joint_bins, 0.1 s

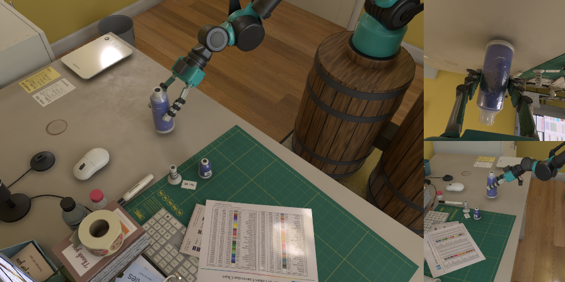R joints -66 41 137 25 40 -31, 500 770 87, 7 80 -59, -100 8 0, 57. Camera -102 1187 834, 43 -45 -78, -73 -69 0

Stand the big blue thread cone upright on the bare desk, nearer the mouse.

128 129 129 128 128 128 117
